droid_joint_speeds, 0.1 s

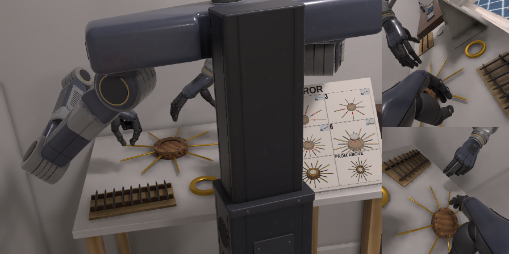R joints 31 78 -90 84 98 -59 -39, 489 -15 949, 4 -3 -100, 7 100 -3, 96, tips 15 -26 115, 21 120 115, 4 120 117, -13 121 113, -28 117 92. L joints 59 52 -67 89 84 -94 -66, 445 218 924, 0 0 -100, -4 100 0, 10, tips 15 -34 124, 23 -59 125, 7 -59 125, -10 -41 66, -22 -39 59. Torso joints 602. Base. Camera -773 248 1479, 90 -17 -40, -22 -97 -9

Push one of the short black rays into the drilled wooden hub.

[-0.20, 0.08, -0.12, -0.06, -0.35, 0.30, 0.97, 0.00, 0.000, 0.000, 0.000, 0.000, 0.000, 0.000, 0.000, 0.000, 0.000, 0.000, 0.000, 0.000, 0.000, 0.000, 0.000, 0.59, -0.52, -0.42, 0.82, -0.27, -0.11, 0.10, 0.90, 0.000, 0.000, 0.000, 0.000, 0.000, 0.000, 0.000, 0.000, 0.000, 0.000, 0.000, 0.000, 0.000, 0.000, 0.000, 0.002, 0.000, 0.000, 0.00]
